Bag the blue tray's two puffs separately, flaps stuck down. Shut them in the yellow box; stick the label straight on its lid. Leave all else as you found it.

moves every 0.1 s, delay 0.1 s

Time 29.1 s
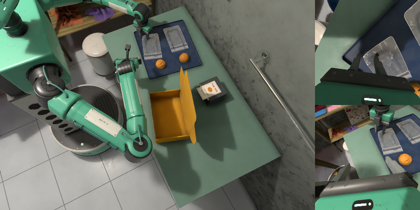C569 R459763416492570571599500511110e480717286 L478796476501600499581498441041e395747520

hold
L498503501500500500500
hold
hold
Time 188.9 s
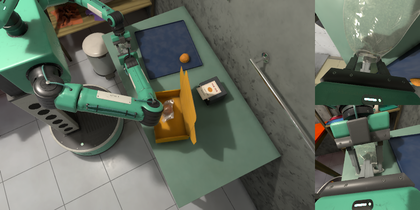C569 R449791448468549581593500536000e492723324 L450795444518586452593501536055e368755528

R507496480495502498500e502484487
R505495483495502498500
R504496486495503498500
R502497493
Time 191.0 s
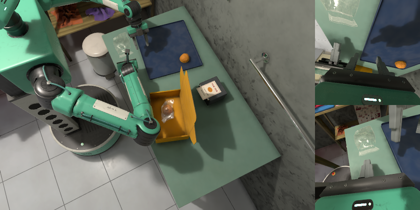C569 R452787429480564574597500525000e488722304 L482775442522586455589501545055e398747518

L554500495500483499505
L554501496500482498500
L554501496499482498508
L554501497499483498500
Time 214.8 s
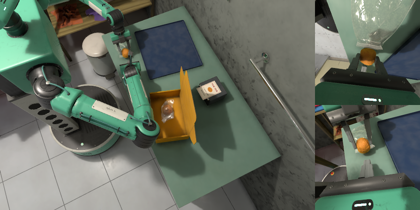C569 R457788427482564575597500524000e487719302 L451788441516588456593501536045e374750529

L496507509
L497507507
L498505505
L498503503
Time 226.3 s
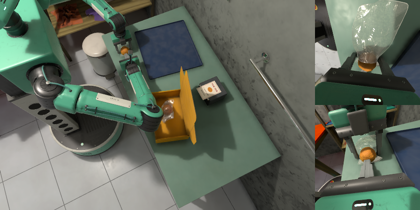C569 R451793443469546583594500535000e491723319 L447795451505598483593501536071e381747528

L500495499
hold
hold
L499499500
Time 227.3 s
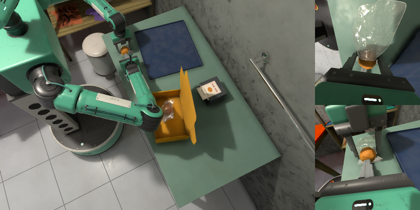C569 R451793443469546583594500535000e491723319 L447794451505598483593501536066e382747528

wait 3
R498499502501499500500
R498499504
R497499506500499500500
R497499506
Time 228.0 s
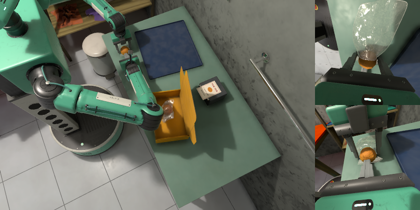C569 R450793443468545583593500536000e492722321 L447794451505598483593501536066e382747528

hold
hold
hold
hold
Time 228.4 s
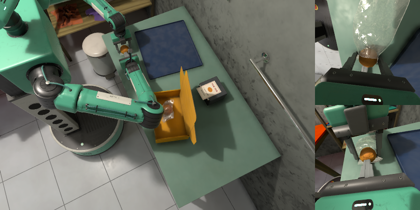C569 R450793445468545583593500536000e492722322 L447794451505598483593501536066e382747528

R499499500 L500498498500500500504
L500496497
L502495494499500499500
L503495492499500499496
L504497489498500499500
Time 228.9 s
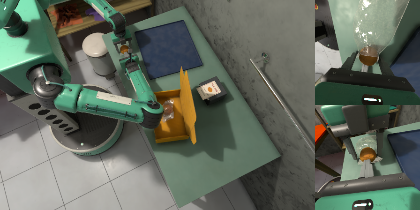C569 R450793445468545583593500536000e492722322 L448793450506598483593501536070e382747528

L504498489498500499491
L502499492498500499500
L501499495498500499494
L500500498
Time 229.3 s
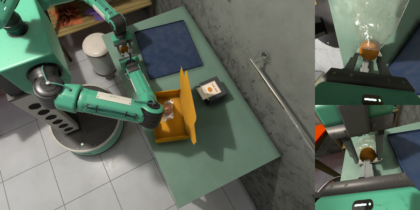C569 R450793445468545583593500536000e492722322 L450792445507598480593501536052e384749526

hold
hold
L499500500499500500500
L499503501
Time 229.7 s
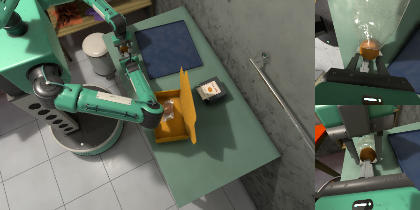C569 R450793445468545583593500536000e492722322 L450793445507597479593501536052e384749526

L499506501499500499500
L499507501
L499506500499500499500
L499504500
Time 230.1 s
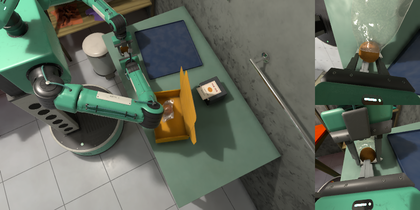C569 R450793445468545583593500536000e492722322 L450795446508597478593501536052e383750526

hold
hold
R498499502 L499501500498500500500
R497499505 L499501500496500499500
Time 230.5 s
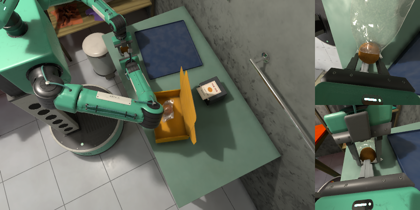C569 R450793445468545583593500536000e492722322 L450796446508597477593501536052e382750526

R497499507 L498501500494500498500
R497500506 L498501500494500498500
L499501500
hold
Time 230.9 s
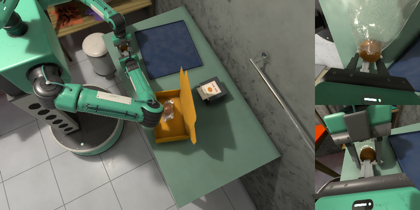C569 R449793448468545583593500536000e492724324 L450795446511595469593501536052e378751527

L499501500500500500500
R499499500
hold
R498499503 L499501500498500500500
R498499505 L499501500497500499500
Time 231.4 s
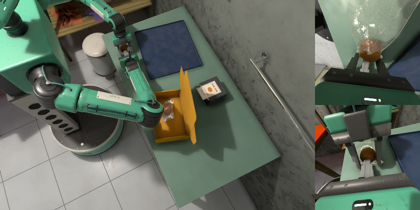C569 R449793448468545583593500536000e492724324 L450795446511594469593501536052e377751528

R497499507 L499501500496500498500
R497499506 L499501500495500498500
R497500504 L499502500495500498500
L499502500496500499500
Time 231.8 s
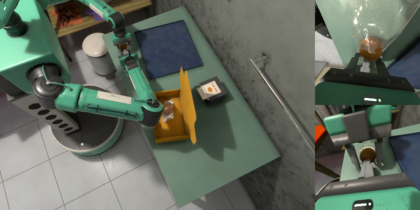C569 R448793450468545583593500536000e491726326 L450795446513592464593501536052e374751529

R499499500
L499502499499500500500
hold
hold
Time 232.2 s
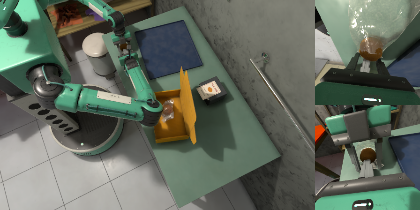C569 R448793451468545583593500536000e491726326 L450795446515591460593501536052e372751529

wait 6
R498500502 L499502500499500500500
R498500505 L499502500498500499500
R497499507 L499502499497500499500
R497499506 L499502499497500499500
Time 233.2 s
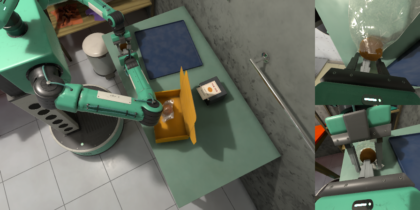C569 R448793451468545583593500536000e491727327 L450795446515590459593500536052e371751530

hold
R499499501 L499502499499500500500
hold
hold
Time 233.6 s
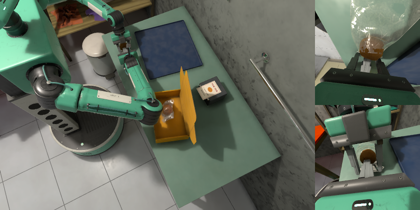C569 R448793453468545583593500536000e491728328 L450795446516588456593501536052e370752530

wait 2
R500499498
R501499495
R502499493
R502499491
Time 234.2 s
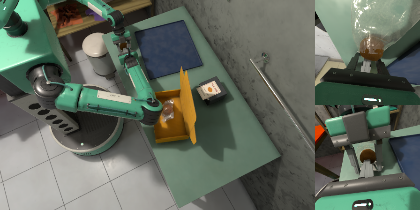C569 R448792452468545583593500536000e491727327 L450795446516588456593501536052e370752530

R502499490
R503499490
R503499491
R502500493
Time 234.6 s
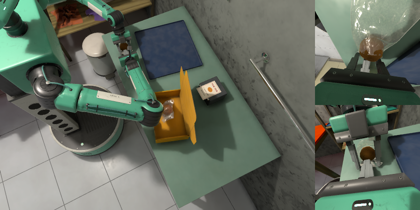C569 R449792449468545583593500536000e492724325 L450795446516588456593501536052e370752530

R500500496
hold
hold
R498499503
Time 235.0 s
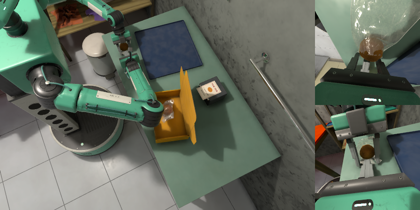C569 R450792447468545583593500536000e492722324 L450795446516588456593501536052e370752530

R497500505
R496501506
R496502506
R497503505
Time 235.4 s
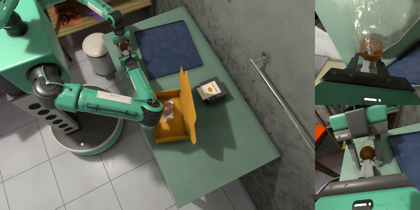C569 R449793449468545583593500536000e492724325 L450795446516588456593501536052e370752530

R498503503 L499501499500500500503
L499497499501500500500
L499491498501500501504
L500484498502500501500
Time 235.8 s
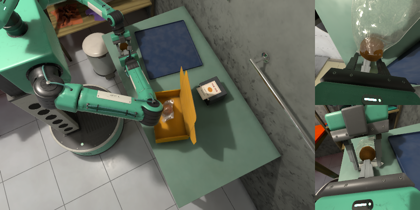C569 R449794450468545583593500536000e491726326 L450794446516589456593501535059e370751530

L500479499503500501500e511489503
L499476501504500501500
L497477504505500502493
L495481509507500503500
